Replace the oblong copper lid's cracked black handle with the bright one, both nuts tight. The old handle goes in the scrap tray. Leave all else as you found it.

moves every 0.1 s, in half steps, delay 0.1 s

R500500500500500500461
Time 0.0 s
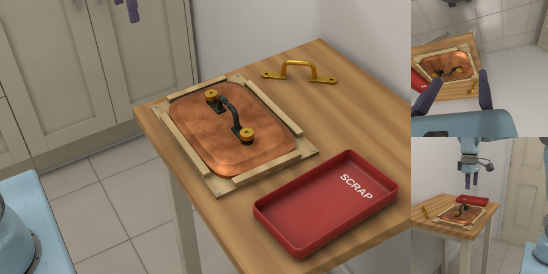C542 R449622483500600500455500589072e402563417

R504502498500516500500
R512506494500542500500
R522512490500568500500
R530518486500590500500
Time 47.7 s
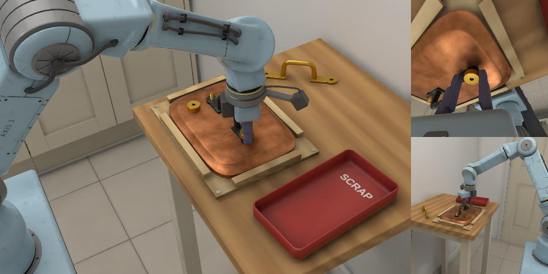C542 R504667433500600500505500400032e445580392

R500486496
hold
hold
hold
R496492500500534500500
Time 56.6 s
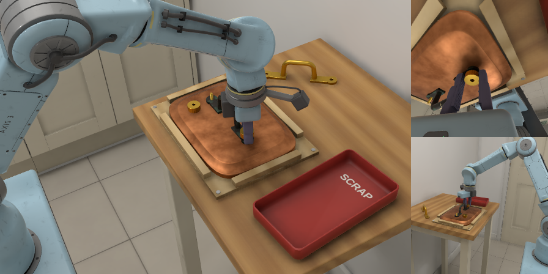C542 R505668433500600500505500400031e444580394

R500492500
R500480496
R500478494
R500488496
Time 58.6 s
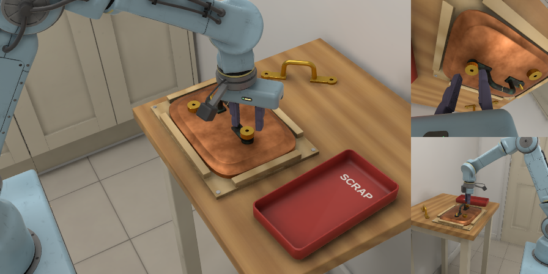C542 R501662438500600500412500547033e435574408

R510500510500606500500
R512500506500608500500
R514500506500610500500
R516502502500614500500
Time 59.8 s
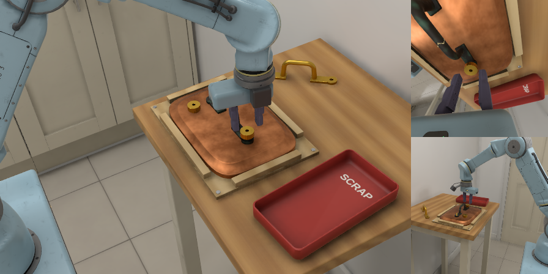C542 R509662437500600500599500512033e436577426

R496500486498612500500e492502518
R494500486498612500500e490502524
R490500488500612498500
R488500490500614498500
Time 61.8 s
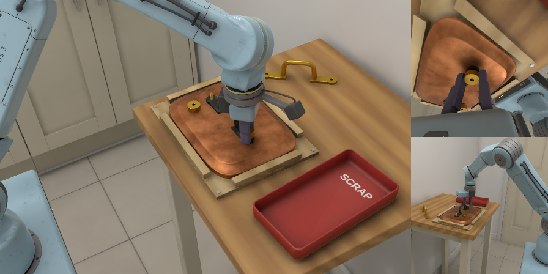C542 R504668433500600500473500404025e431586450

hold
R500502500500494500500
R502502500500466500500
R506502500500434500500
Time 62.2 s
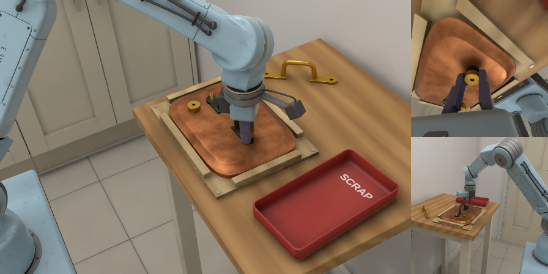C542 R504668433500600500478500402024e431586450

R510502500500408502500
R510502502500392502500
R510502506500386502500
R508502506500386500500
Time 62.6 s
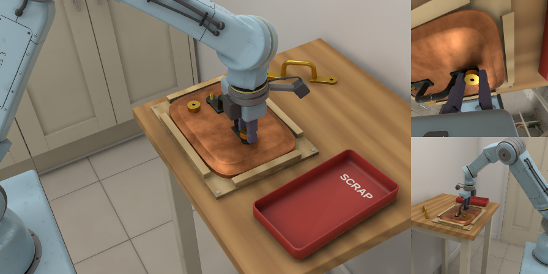C542 R506668434500600500547500412024e433582442

R508502508500386502500
R506502510500384502500
R504502510500386500500
R502502510500386500500
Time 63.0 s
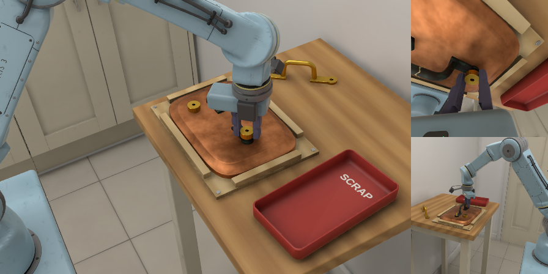C542 R508668436500600500598500478024e435580434

R500502510500388502500
R498502510500386500500
R496502508500386500500
R494502508500386500500
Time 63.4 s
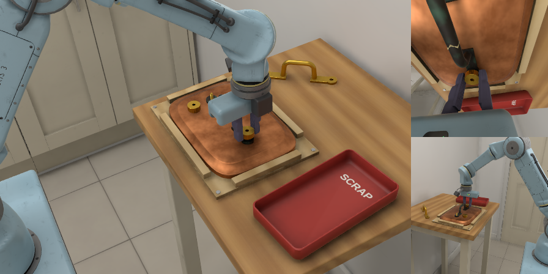C542 R507668438500600500580500559024e437578427

R492502506500386500500
R492502504500384500500
R492502502500386500500
R492502500500386500500
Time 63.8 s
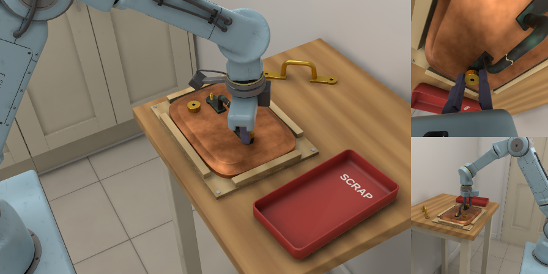C542 R505668439500600500508500600024e437577421

R492502498500384500500
R492502496500386500500
R494502494500388500500
R496502492500390500500
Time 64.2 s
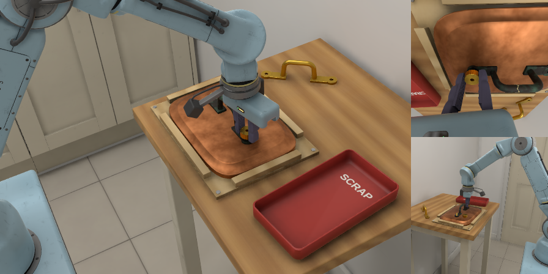C542 R502668438500600500430500572024e437576414

R498502492500390500500
R500502492500390500500
R502502492500390500500
R504502492500390500500
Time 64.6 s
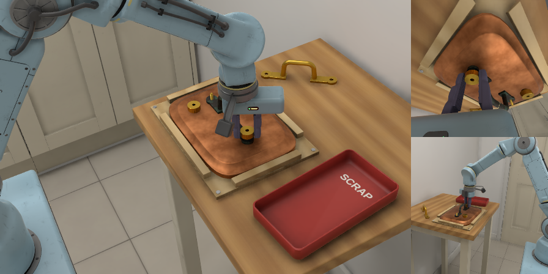C542 R501668436500600500400500497024e438575408

R506502494502392500500
R506502494502390500500
R508502496500392500500
R510502496500392500500
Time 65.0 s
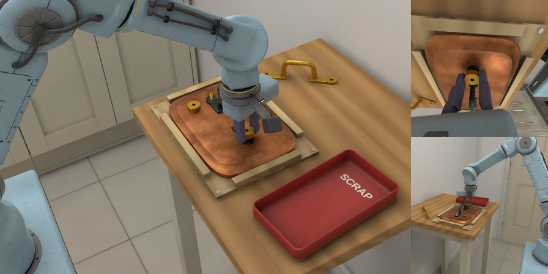C542 R503668434500600500434500425024e440576401

R510502498500398500500
R508502500500412500500
R506502502500438502500
R502502502500472502500
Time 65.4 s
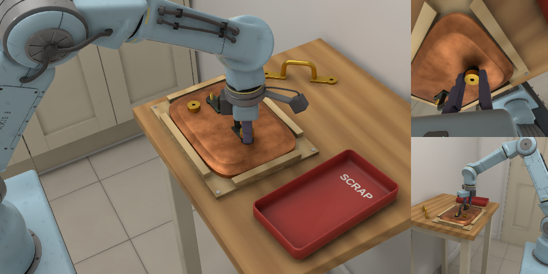C542 R505668433500600500498500400024e443579396

R500502502500494500510
R498502502500500500508
hold
hold
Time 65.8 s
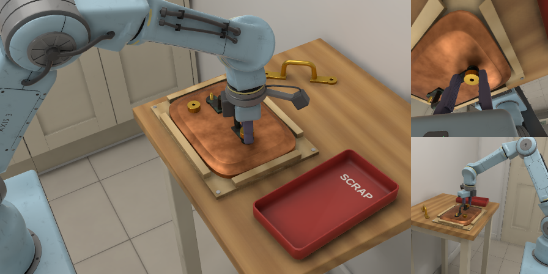C542 R505668433500600500505500400032e444579395

R500494500
R500482496
R500478494
R500488496
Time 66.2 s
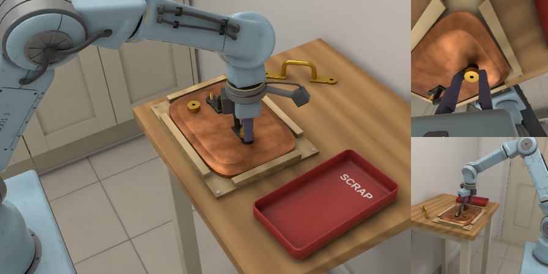C542 R505665433500600500505500400032e443579395

hold
hold
R494490500500536500500
R490482500500572500500
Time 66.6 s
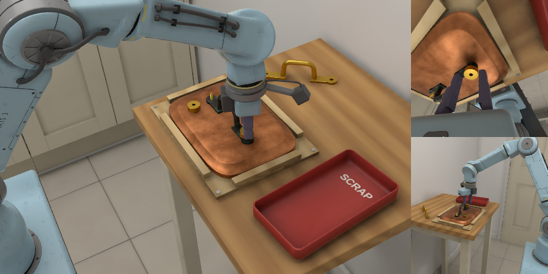C542 R505664432500600500501500400032e442578395

R486484504500590500500
R488494506500602500500
R488498508500604500500
R490498510500602500500
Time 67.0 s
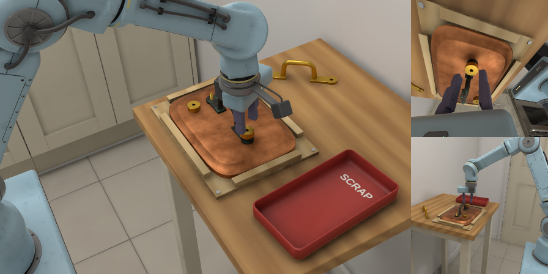C542 R502662433500600500436500423032e438575399

R494498512500602500500
R496500514500604500500
R498500514500602500500
R500500514500602500500
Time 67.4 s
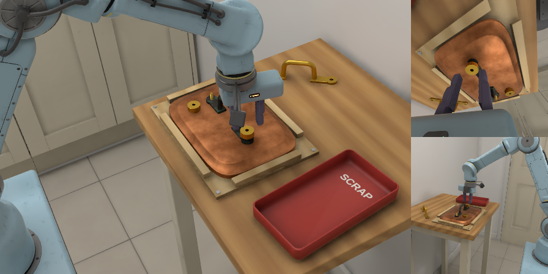C542 R501661436500600500400500491032e435574405

R504500514500602500500
R506500514500606500500
R508500512498608500500
R510502510498608500500
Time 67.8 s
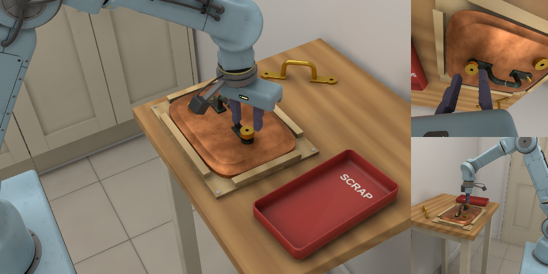C542 R502661439500600501423500564032e434574411

R514502508500606500500
R516500506500610500500
R516500502500612500500e506506520
R514500498500614500500
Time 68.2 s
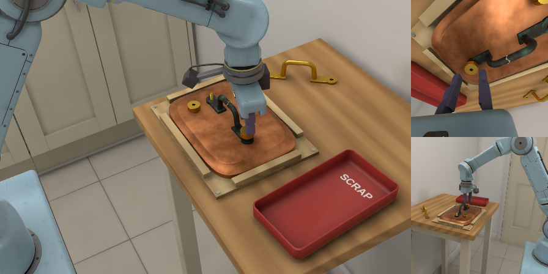C542 R505661440500600500494500600032e435575418

R514500494500614500500
R514500494500614500500
R512500490500612500500
R510500486500612500500
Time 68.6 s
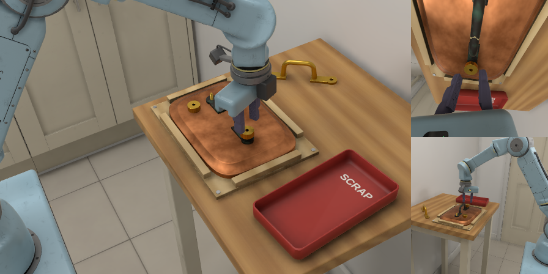C542 R508661439500600500573500569032e436576422

R506500486498610500500
R502500484498612498500
R500500486500612498500
R496500484500614500500
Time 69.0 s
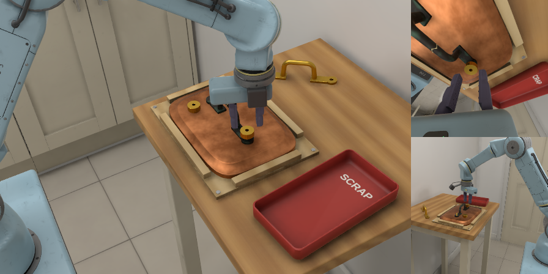C542 R509661436500600499600500492032e435578428

R494502486500614500500
R490500488500612498500
R488500490500612498500
R486502492500612498500
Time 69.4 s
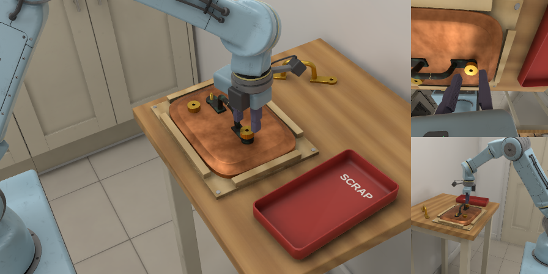C542 R507661433500600500559500419032e433579434

R486504496500610500500
R486506498500598500500
R488508500500578498500e490516542
R494504502500544498500e492514532
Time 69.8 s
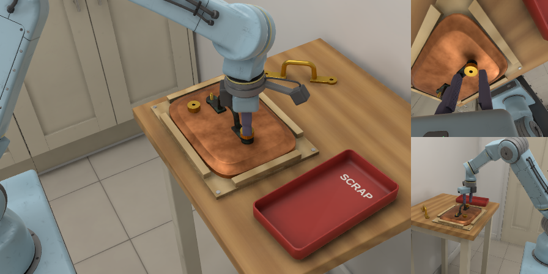C542 R504662432500600500485500401032e430581442

hold
R500500498
hold
R500504500
R500516500e506512516
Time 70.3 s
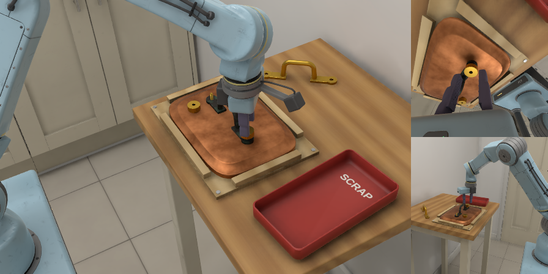C542 R504663432500600500473500404032e429582446

R500526500e508520528
R500524504
R500514506500500500482
R500506504
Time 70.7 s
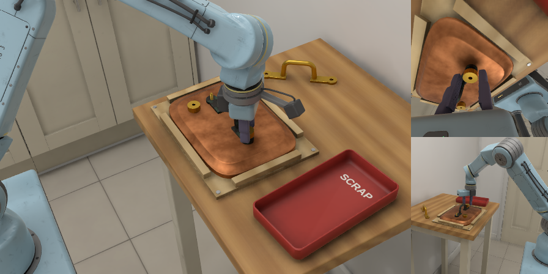C542 R504667433500600500473500404032e431585450

hold
hold
hold
hold
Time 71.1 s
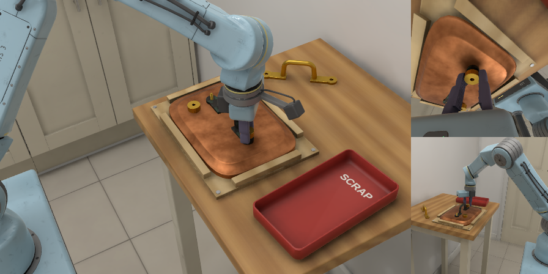C542 R504668433500600500473500404024e431586450

R502500498500492500500
R504500498500464500500
R508500498500432500500
R510500500500408502500
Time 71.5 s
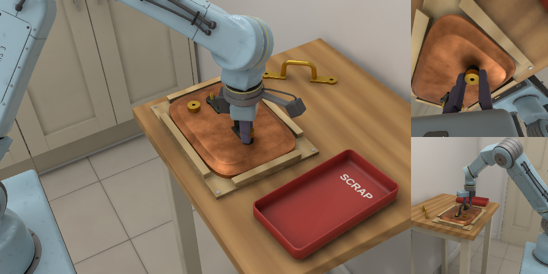C542 R504668433500600500485500401023e431585449

R512500502500394502500
R512502504500386502500
R510502506500384500500
R508502508500388500500
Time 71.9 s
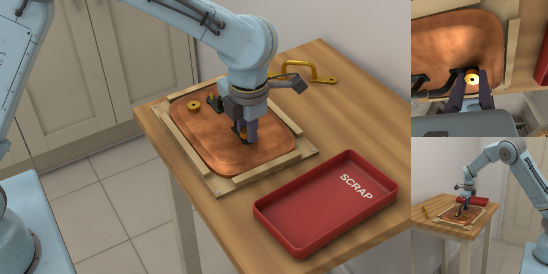C542 R506668434500600500558500419023e434581440

R508502510500386500500
R504502512500386502500
R502502512500386500500
R500502512500386500500
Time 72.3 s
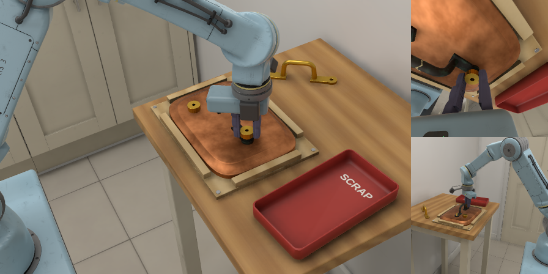C542 R507668436500600500600500491023e436579432

R498502512500386502500
R494502510500386500500
R492502508500388500500
R490502506500386500500
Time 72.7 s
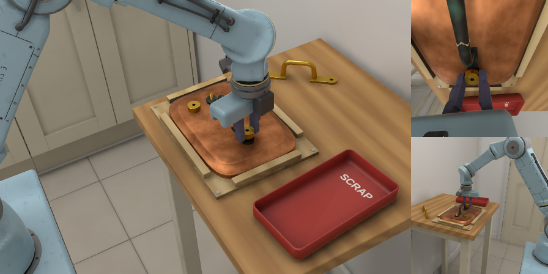C542 R507667438500600500572500569023e437578426

R490502504500386500500
R490502502500386500500
R488500500500386500500
R490500498500388500500
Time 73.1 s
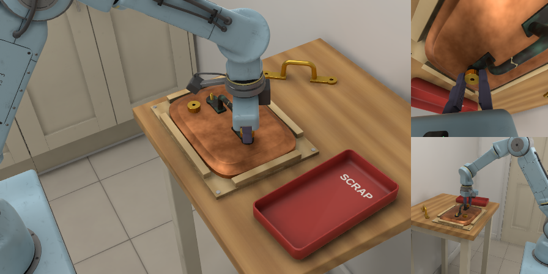C542 R504667439500600500495500600023e437576419

R490500496500390500500
R492500494500390500500
R494500492500392500500
R496500490500392500500
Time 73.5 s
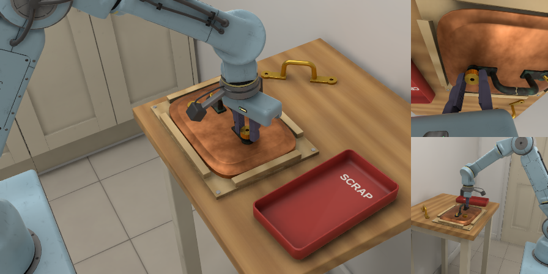C542 R502667438500600500422500563023e437575413

R498500490500392500500
R500500490500394500500
R502500490500392500500
R504500490500392500500
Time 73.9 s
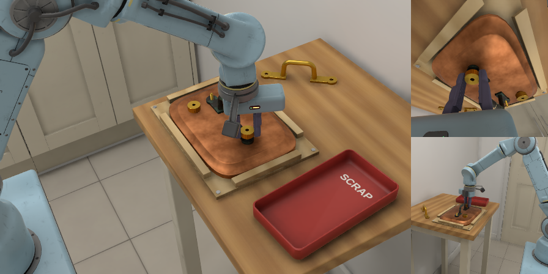C542 R502667436500600500401500487023e438575406

R506500492500392500500
R508500492500392500500
R510500494500390500500
R510500496500400500500
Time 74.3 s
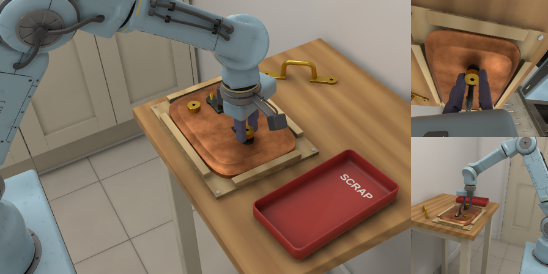C542 R503667434500600500442500418023e441577400

R508500498500414500500
R506496498502440500500
R504490500500472500500
R500488500
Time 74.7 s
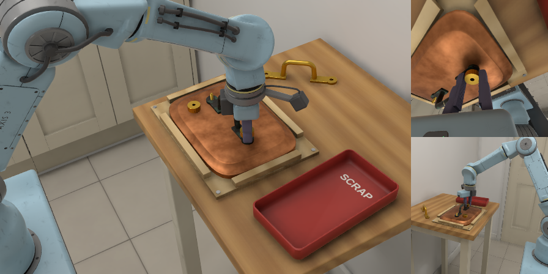C542 R505667433500600500502500400023e443579395

hold
hold
hold
hold
